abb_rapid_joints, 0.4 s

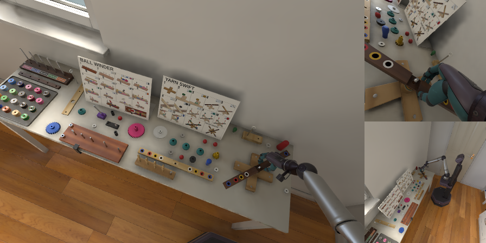R joints 39 41 47 91 1 35 -52, 600 39 87, -3 3 -100, 70 72 0, 28, tips 15 25 124, 24 68 125, 6 68 125, -10 43 56, -22 42 51. Torso joints 516. Base. Camera 120 439 1058, 50 9 -86, 33 -94 10
MoveAbsJ [39.5,41.2,47.5,90.8,0.9,35.3,-51.7], vmax, fine, tool0;
g_MoveTo 27.8;
Set_thumb [15.0,25.2,124.1];
Set_index [23.8,68.0,125.3];
Set_middle [6.0,68.0,125.0];
Set_ring [-10.3,43.1,56.1];
Set_little [-22.0,41.7,50.9];
Set_torso [515.7];
Set_base [0.0,0.0,0.0];

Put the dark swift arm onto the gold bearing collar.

MoveAbsJ [39.5,41.3,47.4,90.8,0.8,35.2,-51.7], vmax, fine, tool0;
g_MoveTo 34.5;
Set_thumb [15.0,20.9,124.3];
Set_index [23.7,72.7,125.6];
Set_middle [5.9,72.6,125.5];
Set_ring [-10.7,42.6,55.8];
Set_little [-21.6,41.7,50.8];
Set_base [0.1,0.0,0.0];
